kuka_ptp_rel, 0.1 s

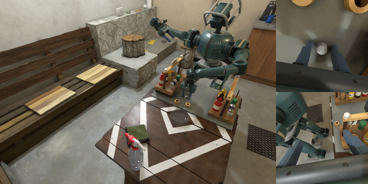R joints 131 76 -105 101 -20 96 -66, 325 -257 340, -25 79 -57, 95 30 0, 92. L joints 92 19 -103 72 -84 79 -118, 547 94 25, 0 0 -100, 18 -98 -1, 42. Torso joints 239. Base. Camera 1406 485 784, -52 -58 -63, -73 68 -3

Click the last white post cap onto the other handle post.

L: PTP_REL {A1 -0.05, A2 -0.10, A3 0.00, A4 -0.17, A5 -0.01, A6 -0.01, A7 -0.07}
L: GRIP(1.7)
